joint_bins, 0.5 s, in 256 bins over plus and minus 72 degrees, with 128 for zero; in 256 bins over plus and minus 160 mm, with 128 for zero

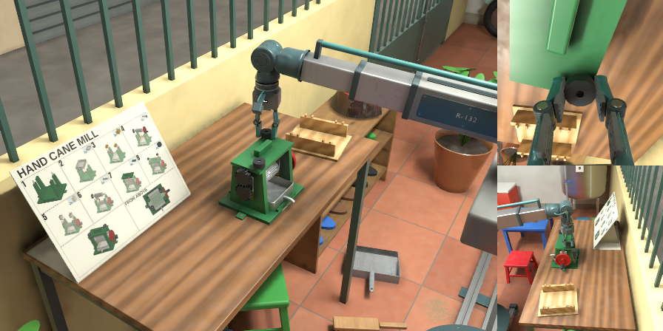R joints -10 96 115 115 0 -97 -98, 722 121 174, -1 0 -100, 95 32 -1, 31. Torso joints 637. Camera 77 1194 883, 46 -70 -55, -84 -55 0

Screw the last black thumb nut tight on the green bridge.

128 128 127 127 129 128 232 55 128
